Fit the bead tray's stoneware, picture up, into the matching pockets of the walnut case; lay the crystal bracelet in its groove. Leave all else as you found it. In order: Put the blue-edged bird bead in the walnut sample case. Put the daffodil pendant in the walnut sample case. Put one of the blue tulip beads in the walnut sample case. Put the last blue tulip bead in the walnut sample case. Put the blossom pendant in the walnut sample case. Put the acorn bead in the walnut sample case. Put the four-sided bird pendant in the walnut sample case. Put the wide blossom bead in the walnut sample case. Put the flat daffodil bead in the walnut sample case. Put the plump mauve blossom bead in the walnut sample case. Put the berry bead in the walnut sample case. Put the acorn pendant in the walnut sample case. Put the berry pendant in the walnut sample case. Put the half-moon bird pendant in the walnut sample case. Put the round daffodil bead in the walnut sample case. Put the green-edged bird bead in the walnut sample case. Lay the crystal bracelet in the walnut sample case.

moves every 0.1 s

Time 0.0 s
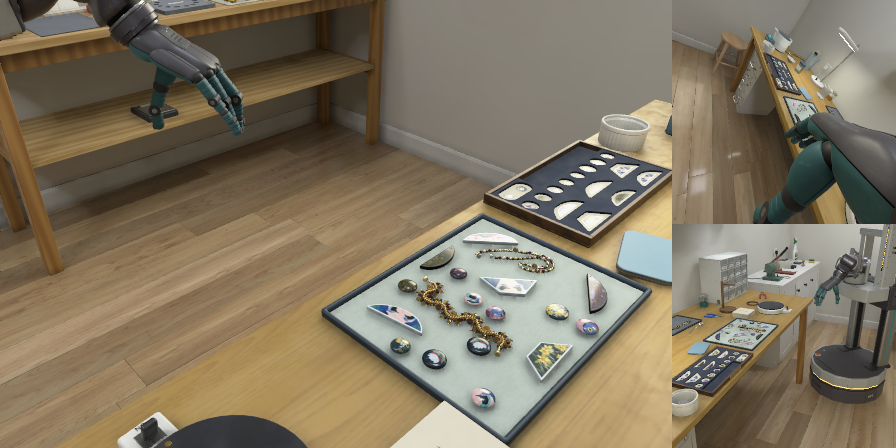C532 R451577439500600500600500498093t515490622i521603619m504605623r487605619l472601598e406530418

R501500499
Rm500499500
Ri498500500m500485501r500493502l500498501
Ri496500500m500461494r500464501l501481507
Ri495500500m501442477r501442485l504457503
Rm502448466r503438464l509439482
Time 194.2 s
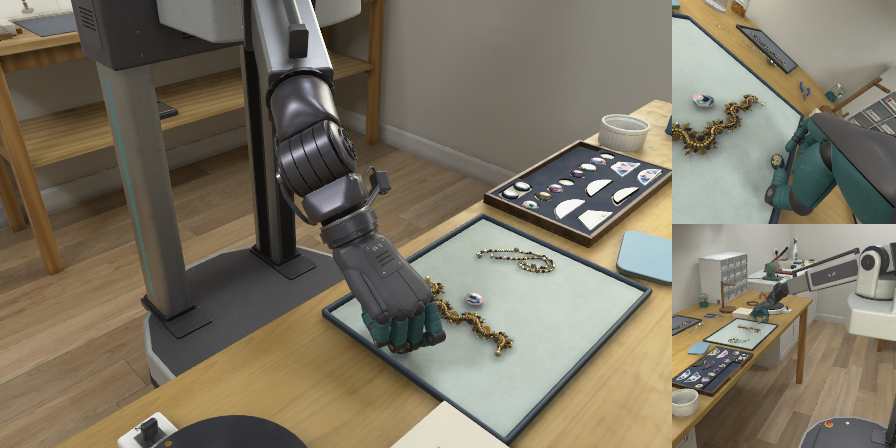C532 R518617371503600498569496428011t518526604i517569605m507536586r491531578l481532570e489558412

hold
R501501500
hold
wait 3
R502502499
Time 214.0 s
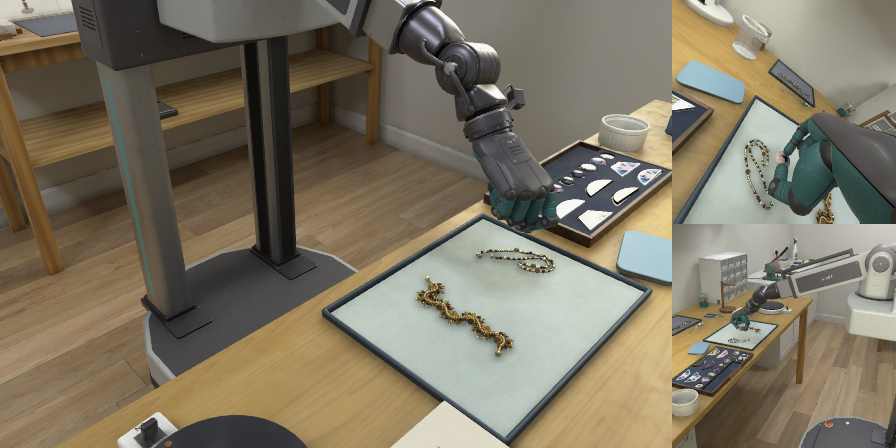C532 R564607417501600497553496416000t518533604i518563605m507532570r492528564l483531556e528548455

R534501541501497499500
R534501542501497499500
R534500542501497500500
R534500541501497500500
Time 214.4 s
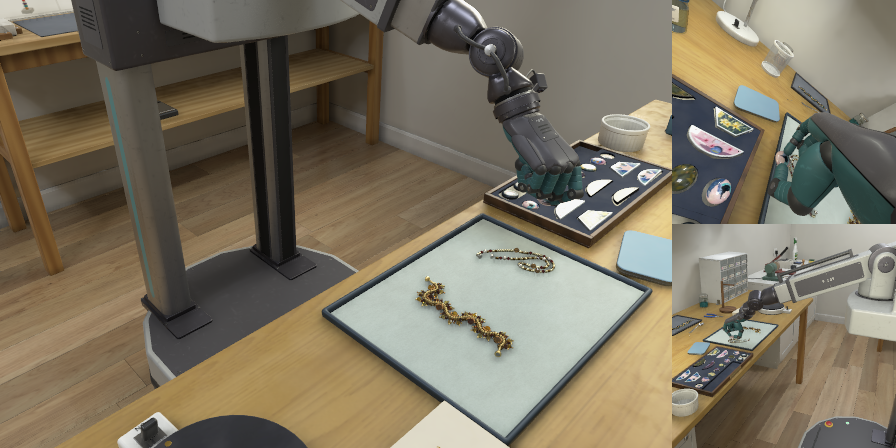C532 R578607436501600497557497418000t518533604i518563605m507532570r492528564l483531556e539548469

R534500541501497499500
R534501541501497499500
R534501541501497500500
R534500541501497500500
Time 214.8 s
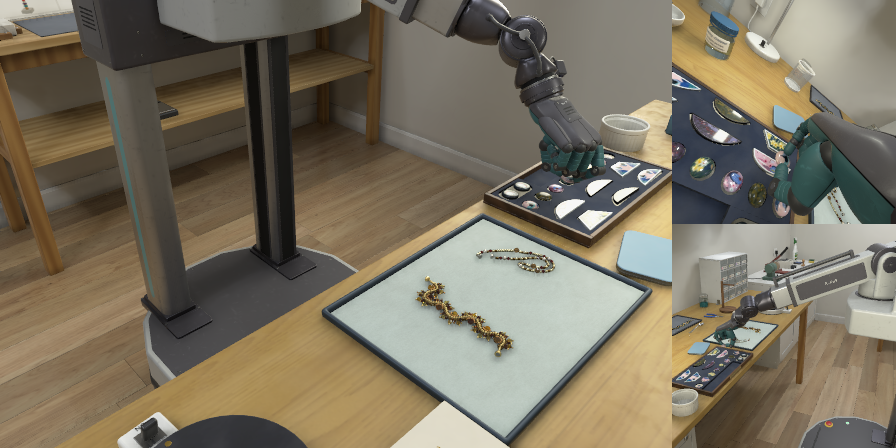C532 R593607454501600497560497420000t518533604i518563605m507532570r492528564l483531556e550549483

R533500541501497499500
R533500540501497499500
R534500540501497500500
R534500540501497500500
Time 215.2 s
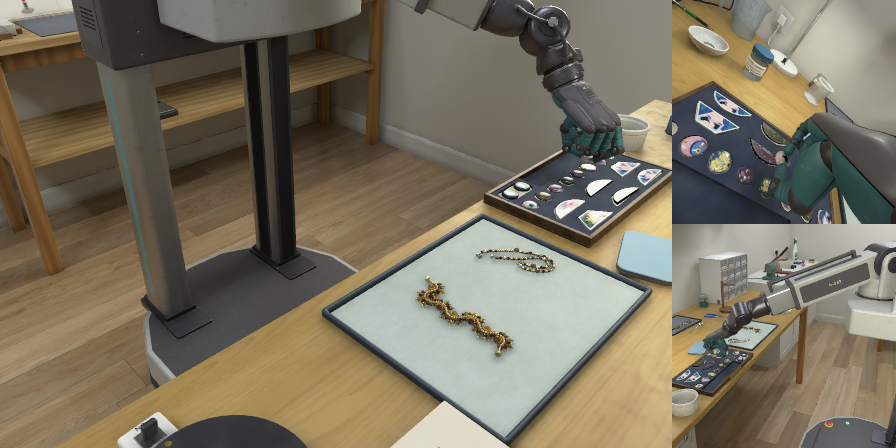C532 R608607472502600497563497423000t518533604i518563605m507532570r492528564l483531556e562549496

R534499541500497500500
R533499541500496499500
R533502541501497499500
R533506539501497500500
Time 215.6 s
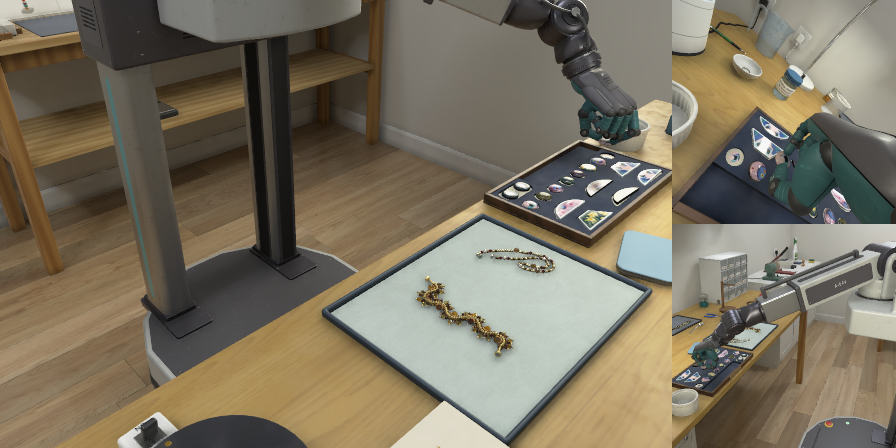C532 R622608490502600497566496425000t518533604i518563605m507532570r492528564l483531556e575550510

R528512533501497500500
R518519521
R508521510501499499500
R503515503
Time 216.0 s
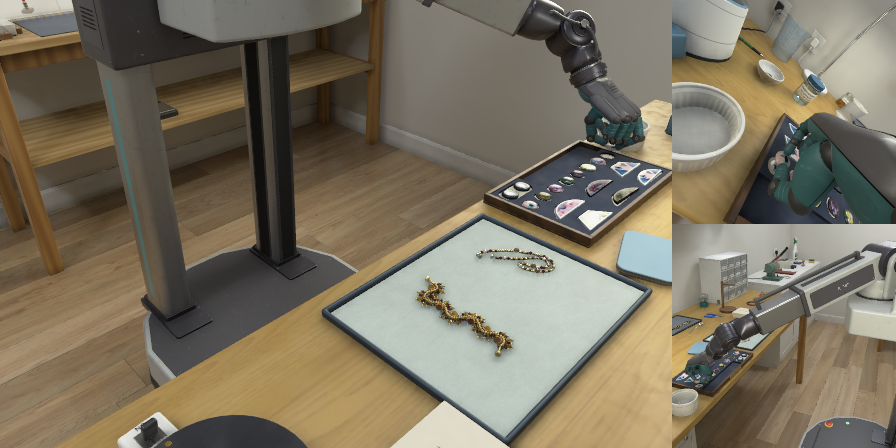C532 R629615498502600497568496427000t518533604i518563605m507532570r492528564l483531556e583556518

R501506500
hold
R499501499
hold
